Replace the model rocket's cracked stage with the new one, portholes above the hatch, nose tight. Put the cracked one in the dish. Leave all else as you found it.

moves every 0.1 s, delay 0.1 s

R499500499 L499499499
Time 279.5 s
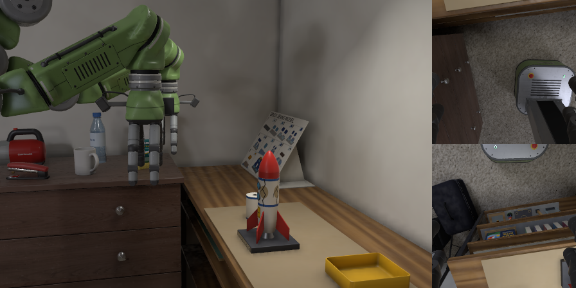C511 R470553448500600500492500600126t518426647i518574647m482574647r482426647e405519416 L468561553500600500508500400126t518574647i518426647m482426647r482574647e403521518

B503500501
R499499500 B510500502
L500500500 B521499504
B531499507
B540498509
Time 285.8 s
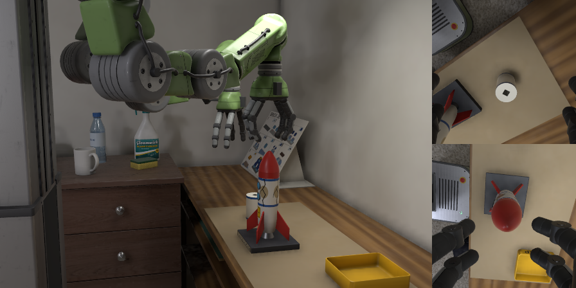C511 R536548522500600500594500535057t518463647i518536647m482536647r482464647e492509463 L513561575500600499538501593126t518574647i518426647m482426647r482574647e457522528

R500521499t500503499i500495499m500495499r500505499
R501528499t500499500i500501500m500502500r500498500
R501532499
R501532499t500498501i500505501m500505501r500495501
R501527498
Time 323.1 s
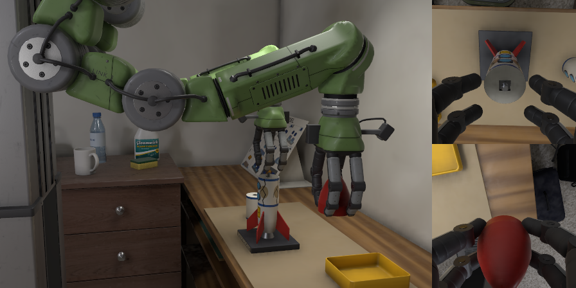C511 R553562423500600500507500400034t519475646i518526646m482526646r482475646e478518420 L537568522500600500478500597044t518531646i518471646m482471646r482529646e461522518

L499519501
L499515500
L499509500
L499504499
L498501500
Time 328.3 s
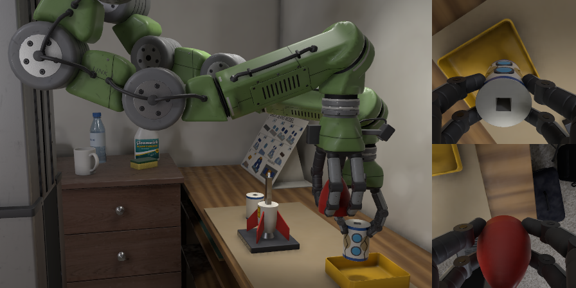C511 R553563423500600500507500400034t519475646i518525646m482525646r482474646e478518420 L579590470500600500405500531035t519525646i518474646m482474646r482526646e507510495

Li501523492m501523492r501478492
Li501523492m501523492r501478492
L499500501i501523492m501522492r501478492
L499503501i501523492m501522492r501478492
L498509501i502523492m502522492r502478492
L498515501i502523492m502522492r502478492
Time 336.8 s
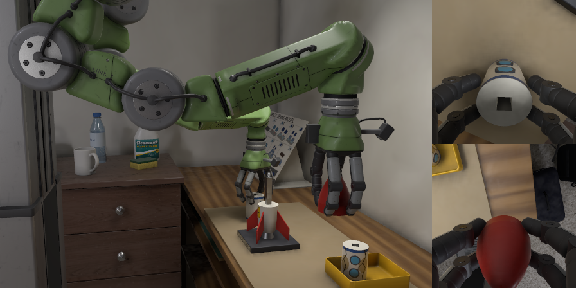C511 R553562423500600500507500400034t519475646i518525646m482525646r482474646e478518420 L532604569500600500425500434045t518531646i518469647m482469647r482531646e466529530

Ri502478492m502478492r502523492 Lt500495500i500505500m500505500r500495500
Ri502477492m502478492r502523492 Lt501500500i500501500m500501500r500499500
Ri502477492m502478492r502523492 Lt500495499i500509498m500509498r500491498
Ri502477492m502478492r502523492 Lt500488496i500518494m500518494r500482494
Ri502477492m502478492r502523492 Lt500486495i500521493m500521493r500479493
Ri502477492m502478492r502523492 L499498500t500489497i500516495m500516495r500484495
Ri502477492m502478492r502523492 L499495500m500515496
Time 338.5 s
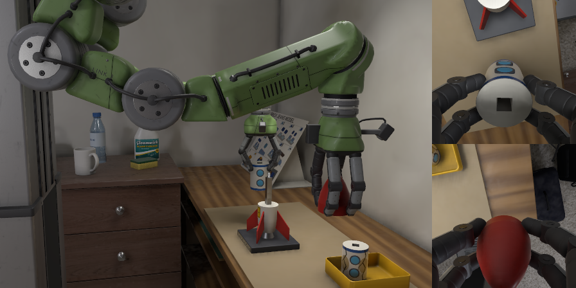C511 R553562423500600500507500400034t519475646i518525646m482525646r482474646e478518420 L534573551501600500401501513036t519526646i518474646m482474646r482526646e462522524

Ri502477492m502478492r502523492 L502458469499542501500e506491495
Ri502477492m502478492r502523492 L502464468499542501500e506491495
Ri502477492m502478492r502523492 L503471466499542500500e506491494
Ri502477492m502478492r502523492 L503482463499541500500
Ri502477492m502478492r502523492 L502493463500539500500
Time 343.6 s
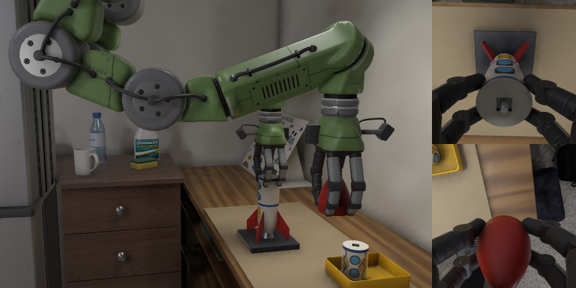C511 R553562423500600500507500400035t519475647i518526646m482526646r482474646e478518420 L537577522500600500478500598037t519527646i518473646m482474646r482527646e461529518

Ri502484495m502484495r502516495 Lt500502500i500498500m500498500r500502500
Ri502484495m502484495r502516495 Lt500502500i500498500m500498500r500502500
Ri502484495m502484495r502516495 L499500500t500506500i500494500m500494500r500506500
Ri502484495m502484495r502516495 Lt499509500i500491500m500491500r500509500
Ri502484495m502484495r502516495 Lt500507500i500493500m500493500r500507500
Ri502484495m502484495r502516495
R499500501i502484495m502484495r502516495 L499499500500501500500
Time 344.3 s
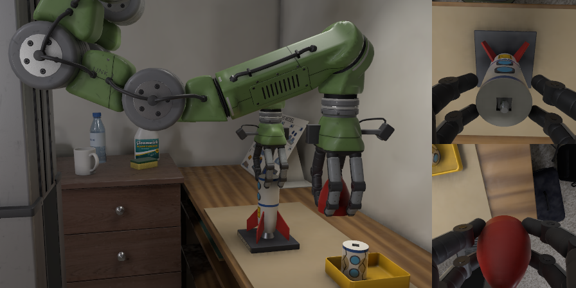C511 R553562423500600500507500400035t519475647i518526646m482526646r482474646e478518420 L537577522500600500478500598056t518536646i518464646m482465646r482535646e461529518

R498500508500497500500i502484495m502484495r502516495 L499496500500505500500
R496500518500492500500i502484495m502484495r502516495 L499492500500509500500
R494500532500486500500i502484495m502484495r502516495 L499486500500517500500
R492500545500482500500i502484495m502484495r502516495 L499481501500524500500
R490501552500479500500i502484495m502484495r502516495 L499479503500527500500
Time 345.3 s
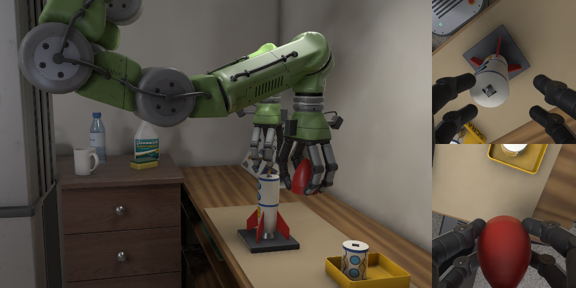C511 R547564461500600499557499418034t518475646i518526646m482526646r482475646e479518429 L536565530500600499546500589058t519537646i518463646m482464646r482537646e464526520

R491501556501477500500i502477492m502478492r502522492 L494498552500530500500
R491501556501477500500i502477492m502478492r501522492 L494498552501529500500
R491501555502477500500i501477492m501477492r501522492 L494498552501529500500
R491501555502477500500i501477492m501478492r501522492 L494498551501530499500
R491501553501477499500i501477492m501478492r501522492 L495498549501529499500
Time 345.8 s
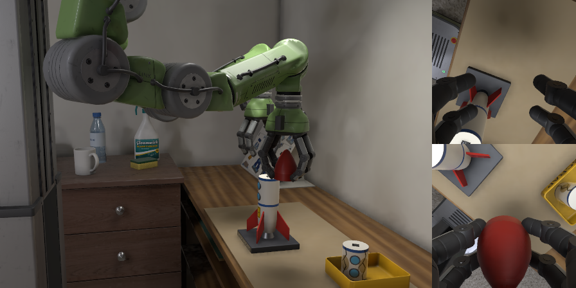C511 R542565492500600499587500451034t518475646i518525646m482526646r482475646e485516442 L533564558499600499586501551058t519537646i518463646m482464646r482537646e468528528

R492501551501477499500i501477492m501478492r501522492 L495497545501526500500
R492501546502477500500i501477492m501478492r501522492 L496497533501520500500
R494501538502479500500i501477492m501478492r501522492 L497498520501513500500
R495500526501484500500i501477492m501478492r501522492 L498498508501506500500
R497499515501490500500i501477492m501478492r501522492
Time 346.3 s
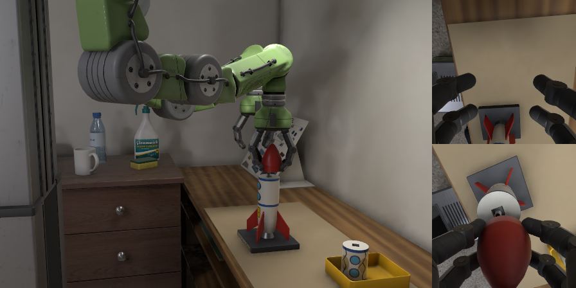C511 R538567518500600499600500491034t518475646i518525646m482526646r482475646e490511458 L531564580499600499599501511058t519537646i518463646m482464646r482537646e473528538

R499499505i501477492m501478492r501522492 Le494483496
R499499500501499500500i501477492m501478492r501522492
Ri501477492m501478492r501522492
R500499499i501477492m501478492r501522492
Rt500516495i501477492m501478492r501522492
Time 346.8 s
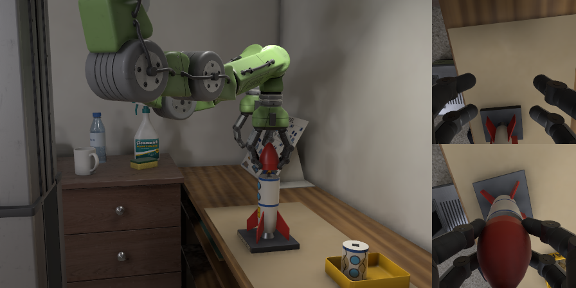C511 R537567523500600500600500501034t518475646i518525646m482526646r482475646e491510461 L531563580499600500600501509058t519537646i518463646m482464646r482537646e473528538

Ri501477492m501478492r501522492
Ri501477492m501478493r501522492 L499499499
R500499497
hold
hold
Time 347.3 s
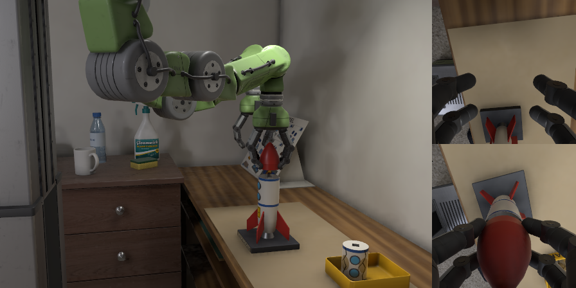C511 R537567523500600500600500500034t519475646i518526646m482525646r482475646e491510461 L531564580499600500600501510058t519537646i518463646m482464646r482537646e473528538

hold
R499500499
R498501499i501477492m501478493r501522493
R498502498i501477492m501478493r501522493
R498504498i501477492m501478493r501522493
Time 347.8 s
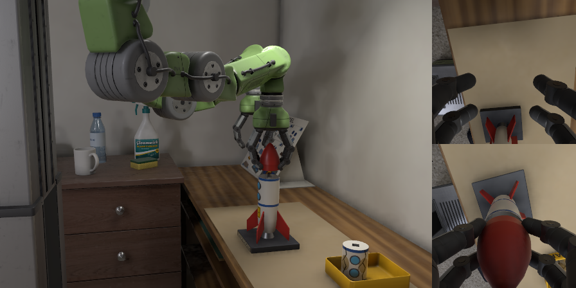C511 R537567523500600500600500500034t519475646i518526646m482525646r482475646e491510461 L531564580499600500600501510058t519537646i518463646m482464646r482537646e473528538

R498505498i501477492m501478493r501522492
R499504498i501477492m501478493r501522492
R499503499i501477492m501478493r501522492
R499503499i501477492m501478493r501522492
R499502499i501477492m501478493r501522492
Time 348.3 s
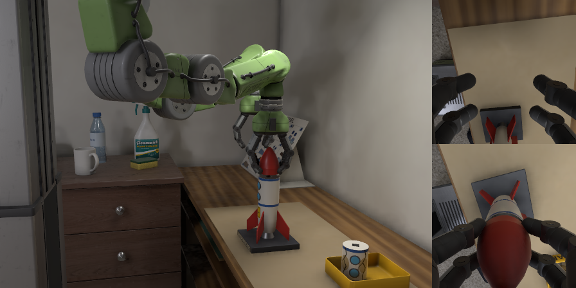C511 R537570522500600500600500500034t519475646i518525646m482525646r482474646e491512460 L531563580499600500600501510058t519537646i518463646m482464646r482537646e473528538

R499501498i501477492m501478493r501522492
Ri501477492m501478493r501522492
Ri501477492m501478493r501522492
Ri501477492m501478493r501522492
Ri501477492m501478493r501522492
Ri501477492m501478493r501522493
Ri501477492m501478493r501522493
Ri501477492m501478493r501522492
Ri501477492m501478493r501522492
Ri501477492m501478493r501522492
Ri501477492m501478493r501522493
Ri501477492m501478493r501522493
Ri501477492m501478493r501522492
R498500499500504500500i501477492m501478493r501522492
R498500499500511500500i501477492m501478493r501522492
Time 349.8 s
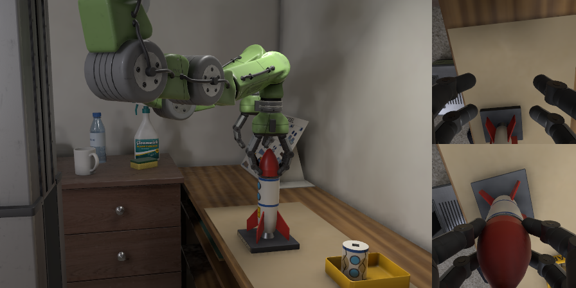C511 R537571522500600500600500500034t519475646i518526646m482525646r482474646e491512460 L531563580499600500600501510058t519537646i518463646m482464646r482537646e473528538

R499500498500522500500i501477491m501477492r501522492
R498500498500533499500i501477491m501477492r501522492
R498500498500543499500i501477491m501477492r501522492
R498500498500551500500i501477492m501477492r501522492
R499500498500556500500i501477492m501477492r501522493
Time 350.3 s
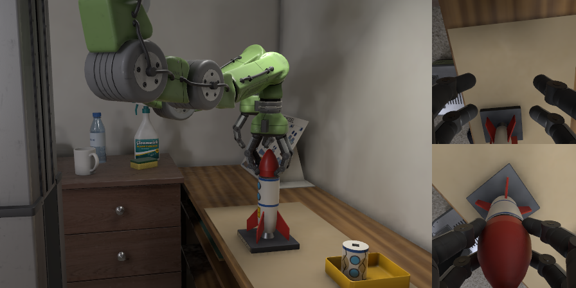C511 R537571522501600500588499453034t519476646i518526646m482526646r482475646e490515460 L531564581499600500600501510058t519537646i518463646m482464646r482537646e473528538

R498500498500558500500i501477492m501477492r501522493
R498500498500558500500i501477492m501478493r501522493
R498500498500558500500i501477492m501478493r501522493
R498500498500558500500i501477492m501477493r501522493
R497500498500558500500i501477492m501478492r501522492
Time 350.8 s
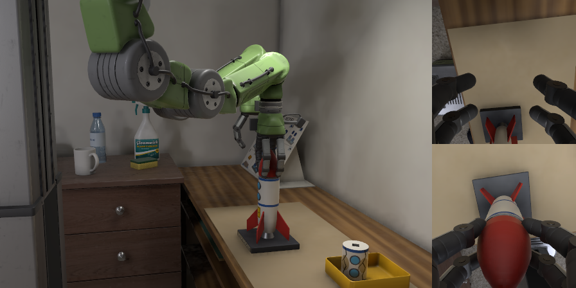C511 R537571522500600500500500400034t519475646i518526646m482525646r482475646e491519461 L531564580499600500600501510058t519537646i518463646m482464646r482537646e473528538

R497500498500558500500i501477492m501478492r501522492
R497500498500558501500i501477492m501478492r501522492
R497500498500558501500i501477492m502478493r501522492
R497500498500558500500i502478492m502479493r502523492
R497500499500558500500i502478492m502479493r502523492
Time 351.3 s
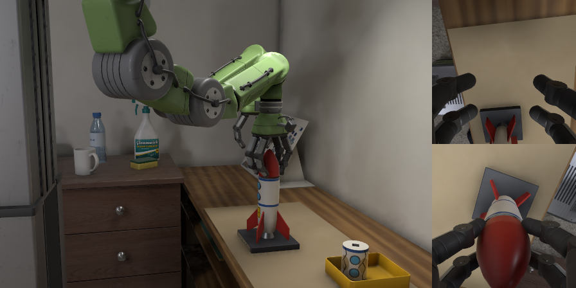C511 R537571522500600500411500455034t519475647i518525646m482525646r482474646e491523461 L532564580499600500600501510058t519537646i518463646m482464646r482537646e473528538

R497500499500558501500i502478492m502479493r502523492
R497500499500558501500i502478492m502479493r502523492
R497500499500558501500i502478492m502479493r502523492
R497500499500558500500i502478492m502478493r502523492
R497500499500558500500i502478492m502478493r502523492
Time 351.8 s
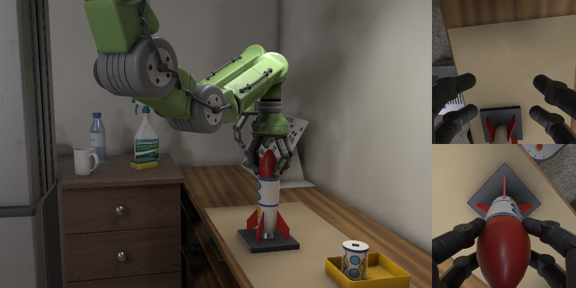C511 R537571522500600500419500559034t519475647i518525646m482525646r482474646e491526462 L532564580499600500600501510058t519537646i518463646m482464646r482537646e473528538

R498500499500558500500i502478492m502478493r502523492
R498500499501558501500i502478492m502478493r502523492
R498500499501558500500i502478492m502478493r502523492
R498500499500558500500i502478492m502478493r502522492
R498500499500558500500i502478492m502478492r502522492
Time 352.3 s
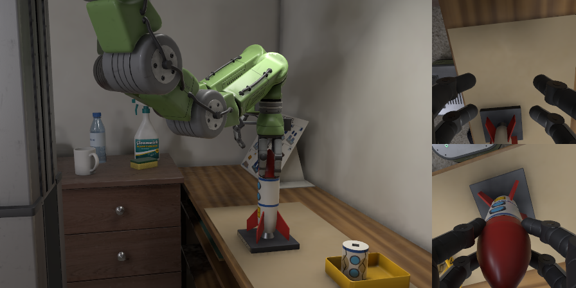C511 R537571522500600500516500599034t519475647i518525646m482525646r482474646e492529462 L531563580499600500600501510058t519537646i518463646m482464646r482537646e473528538

R498500499501558500500i502478492m502478492r502522492
R498500499501551500500i502477492m502478492r502522492
R498500499500539500500i502477492m502478492r502522492
R498500499500524500500i502477492m502478493r502522493
R498500499500510500500i502477492m502478493r502522493
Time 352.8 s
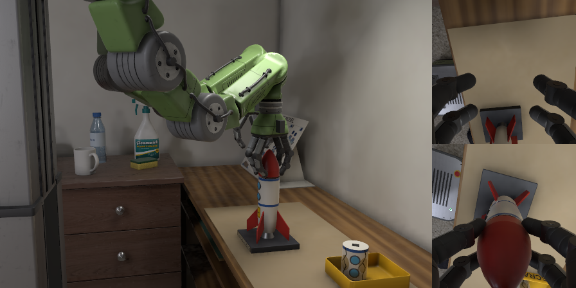C511 R537571522500600500590500543034t519475647i518525646m482525646r482475646e492530463 L531563580499600500600501510058t519537646i518463646m482464646r482537646e473528538

Ri502477492m502478493r502522493
Ri502477492m502478492r502522492
Ri502477492m502478492r502522492
Rt499508498i501488497m501488497r501511497
R498500499500497500500t500501500i500499500m500500501r500501500
R498500499500494500500t500499500i500501500m500501500r500499500
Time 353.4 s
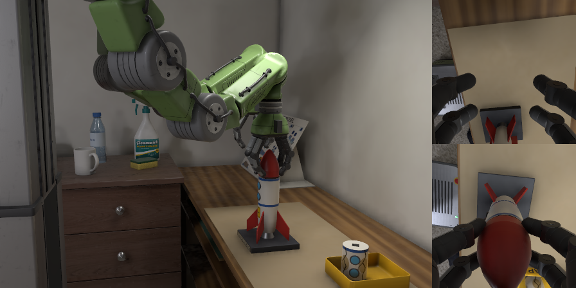C511 R537571522500600500594500535034t519475647i518526646m482526646r482474646e492530463 L531563580499600500600501510058t519537646i518463646m482464646r482537646e473528538

R498501499500491500500t500498500i500501500m500501500r500498500
R499500499500485500500t500498500i500501500m500501500r500498500
R499499499500476500500t500497500i500502500m500502500r500498500 L499499499
R499499499500464500500t500494500i500505500m500505500r500494500
R498498499500453500500i500506500m500506500r500493501
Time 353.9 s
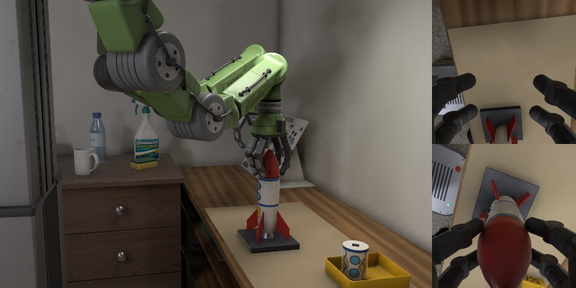C511 R537571522500600500579500562041t519472647i518529646m482529647r482471646e492530463 L531564581499600500600501510058t519537646i518463646m482464646r482537646e473528538

R499498498500448500500i500503500r500495501
R499498498500446500500m500501500r500499500
R499498499500446500500t499499500
R499499499500446500500
R500499499500445500500
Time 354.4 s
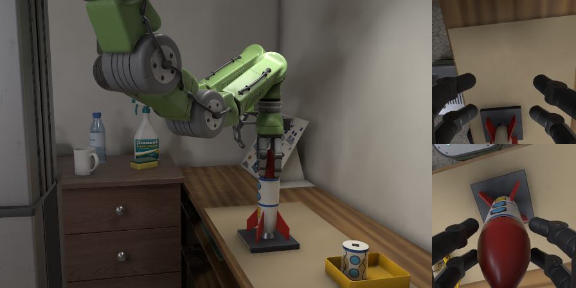C511 R536571522500600500491500600050t519467647i518533646m482533647r482466646e492528462 L531563580499600500600501510058t519537646i518463646m482464646r482537646e473528538

R499499498500445500500
R499499499500446500500
R499499499500446500500
R499499499500446500500
R499499498500446500500
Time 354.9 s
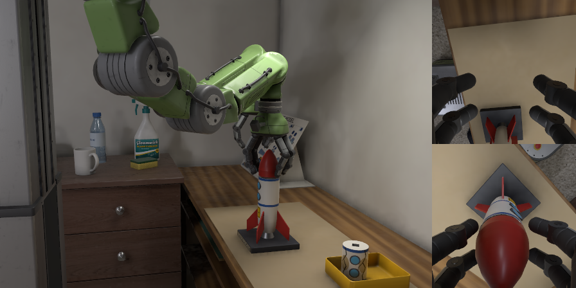C511 R536571522500600500410500543050t518467647i518533646m482533647r482467646e492526462 L531563580499600500600501510058t519537646i518463646m482464646r482537646e473528538

R499499498500445500500
R499499499500445500500
R499499499500446500500
R499500499500446500500
R499499499500446500500
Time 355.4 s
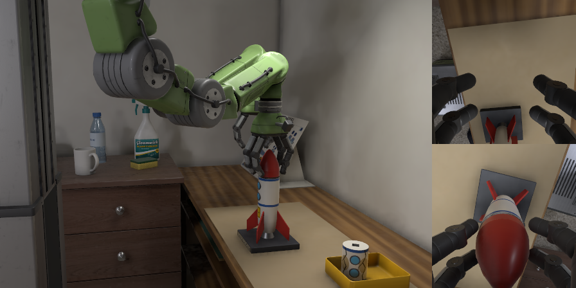C511 R536571522500600500417500445050t518467647i518533646m482533647r482467646e491523461 L531564580499600500600501510058t519537646i518463646m482464646r482537646e473528538

R499499498500446500500e500490499 Le501501501
R499499498500445500500
R499499499501445500500
R499500499501446500500
R499499498500446500500
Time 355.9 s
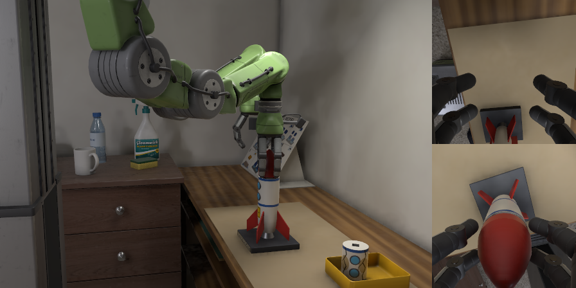C511 R536571522500600500505500400050t518467647i518533646m482533647r482467646e491519461 L531563580499600500600501510058t519537646i518463646m482464646r482537646e473528538

R499499498500446500500
R499499499500446500500
R499499499500445500500
R499499499500445500500
R500499499501452500500
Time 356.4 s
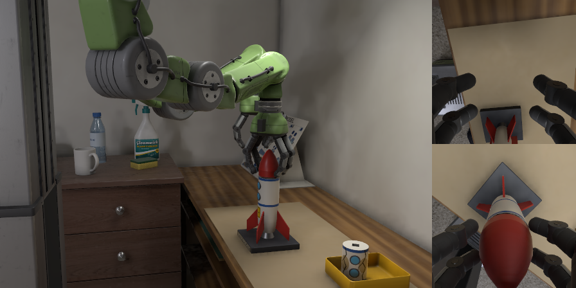C511 R536571522500600499589500454050t518467647i518533646m482533647r482467646e490515460 L531564580499600500600501510058t519537646i518463646m482464646r482537646e473528538

R499499499501463500500
R499499498500477500500
R499500498500490500500
hold
hold
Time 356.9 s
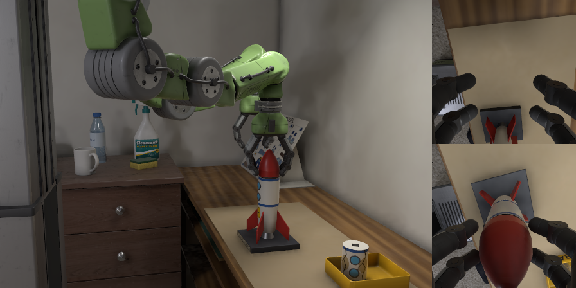C511 R536571522500600500600500501050t518467647i518533646m482533647r482467646e490513460 L531563580499600500600501510058t519537646i518463646m482464646r482537646e473528538

hold
R499499499500502500500t500505500i500495500m500495500r500504500
R500499499500504500500
R500499499500508500500t500505500i500495500m500495500r500504500
R500499499500512500500t500505500i500495500m500494500r500504500
R500499499500520500500t500505500i500495500m500495500r500504500
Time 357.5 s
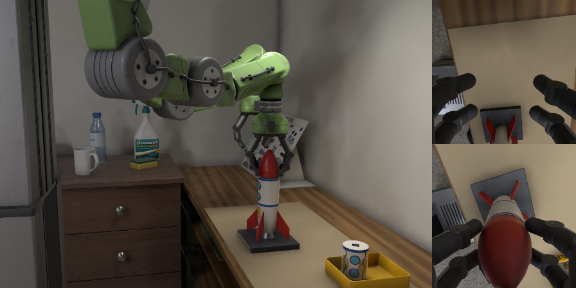C511 R537571522500600500600500494042t518471647i518529647m482529647r482470646e491513460 L531563580499600500600501510058t519537646i518463646m482464646r482537646e473528538

R499499498500529500500t500505500i500495500m500499500r500504500
R499499498500541499500t500502499i500499500m500498499r500501500
R499499499500550499500t500508498i500490498m500489497r500509498
R499499499500553500500t500514495i500481494m500479493r500517495
R499499498500554500500t500518494i500475491m500474491r500523492
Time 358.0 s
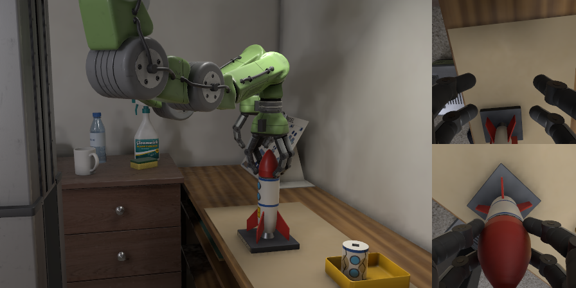C511 R537571522500600500576500436037t518474647i518527647m482528647r482473646e491516460 L531564581499600500600501510058t519537646i518463646m482464646r482537646e473528538

R499499498500555500500
R498499499500555500500
R498499499500554499500r500521493
R498499499500554499500i500477492
R499499499500554500500
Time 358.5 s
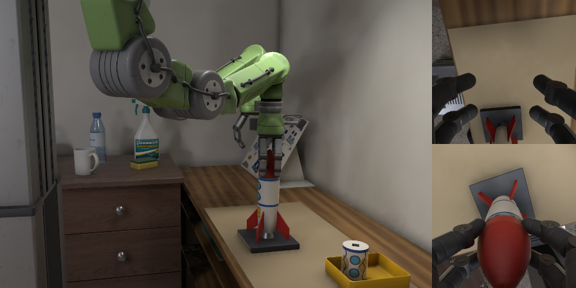C511 R537571522500600500484500401034t519475646i518525646m482526646r482474646e491520461 L531564580499600500600501510058t519537646i518463646m482464646r482537646e473528538

R499499499500554500500
R499499499500554500500
R499499499500554500500
R499499499500555500500
R499499499500555500500
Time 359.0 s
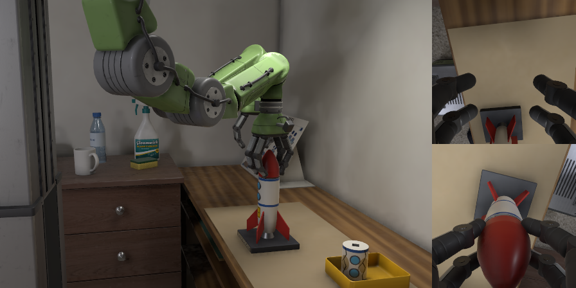C511 R537571522500600500407500462034t519475646i518525646m482526646r482474646e491523461 L531563580499600500600501510058t519537646i518463646m482464646r482537646e473528538

R499499499500554500500
R499499499500554500500
R499499499500554500500
R499499499500554500500
R499499499500554500500
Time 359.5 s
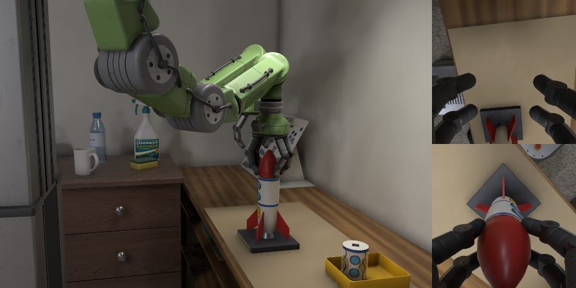C511 R537571522500600500420500560034t519475646i518525646m482526646r482474646e492526462 L531563580499600500600501510058t519537646i518463646m482464646r482537646e473528538

R499499499500554500500
R499499499500555500500
R499499499500555500500
R499499499500554500500
R499499499500554500500
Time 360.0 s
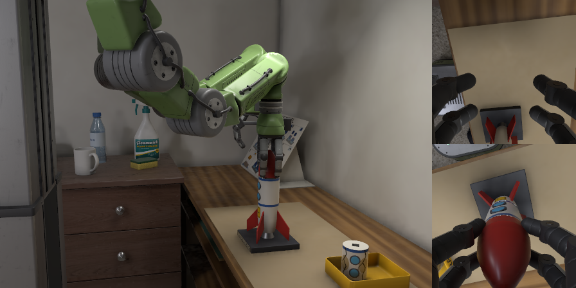C511 R537571522500600500511500599034t519475647i518525646m482526646r482474646e492528462 L531563580499600500600501510058t519537646i518463646m482464646r482537646e473528538

R499499499500554500500
R499499499500552500500
R499499499500543500500
R499499499500532500500
R499499499500517499500
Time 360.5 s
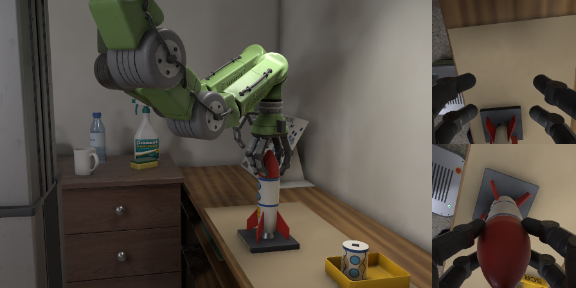C511 R537571522500600500587500549034t519475647i518525646m482526646r482474646e492529463 L531563580499600500600501510058t519537646i518463646m482464646r482537646e473528538

hold
R499499498500501500500
hold
hold
R499499499500497500500t500513496i501482494m501482495r501516495
